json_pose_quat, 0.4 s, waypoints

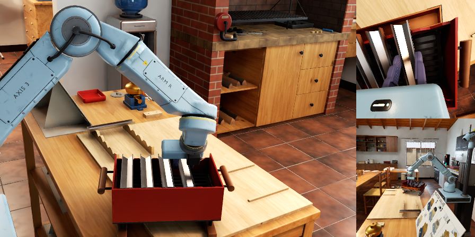R 624 -25 144, 19 42 -89, 91 -41 0, 30. Base. Camera 123 -796 657, 47 79 -38, 87 -50 4
{"arm": {"position": [0.624, -0.025, 0.144], "rotation": [0.131, -0.815, -0.527, -0.201], "gripper": 0.030}, "base": [0.000, 0.000, 0.000]}

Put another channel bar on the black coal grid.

{"arm": {"position": [0.624, -0.025, 0.148], "rotation": [0.128, -0.818, -0.524, -0.199], "gripper": 0.044}}
